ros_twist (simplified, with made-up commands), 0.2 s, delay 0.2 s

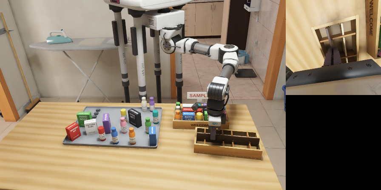R 795 -209 69, 0 0 -100, -70 72 -1, 4. Base. Camera 1363 -864 759, -76 43 -49, 53 85 -7

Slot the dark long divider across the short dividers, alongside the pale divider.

twist: {linear: {x: 0.002, y: 0.003, z: -0.020}, angular: {x: 0.00, y: 0.00, z: 0.00}}
gripper: {position: 0.000}
cmd_vel: {linear: {x: 0.000, y: 0.000}, angular: {z: 0.00}}
